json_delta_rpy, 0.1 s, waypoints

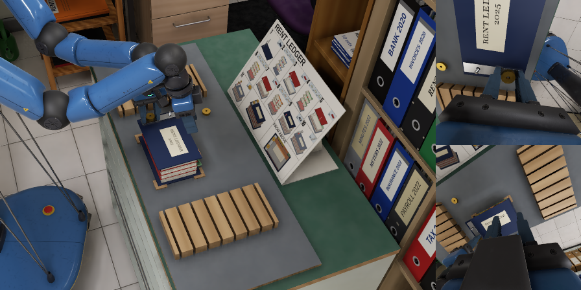R 656 -146 240, 23 3 -97, 7 -100 -1, 34. L 534 -9 119, 0 0 -100, -94 -33 0, 31. Base. Camera 663 -1153 1309, 4 66 -75, 100 -1 5

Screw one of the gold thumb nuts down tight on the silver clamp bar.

{"right": {"position": {"x": -0.3, "y": 0.2, "z": 0.4}, "rotation": {"roll": 0.2, "pitch": 0.2, "yaw": 0.2}}, "left": {"position": {"x": 0.0, "y": -0.2, "z": -0.3}, "rotation": {"roll": 0.0, "pitch": 0.1, "yaw": -17.6}, "grip": 0.00}, "base": {"forward": -0.7, "left": 0.2, "turn_left": 0.0}}
